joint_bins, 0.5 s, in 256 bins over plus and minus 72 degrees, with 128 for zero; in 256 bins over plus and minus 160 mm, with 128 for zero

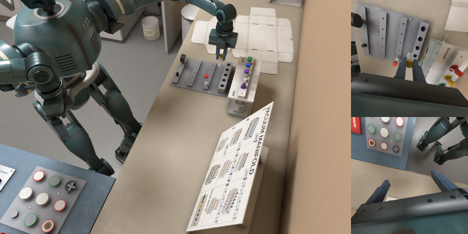R joints -22 130 46 131 -51 78 -167, 300 -207 308, 0 -1 -100, -74 68 -1, 110. L joints 61 76 -59 93 84 -94 -55, 427 466 150, -1 -1 -100, 94 35 -1, 17. Torso joints 360. Base. Camera 908 -399 992, -41 46 -79, 78 62 -4

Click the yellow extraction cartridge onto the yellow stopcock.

128 128 128 128 128 128 128 255 158 96 127 81 113 105 110 0 128 128 128 128
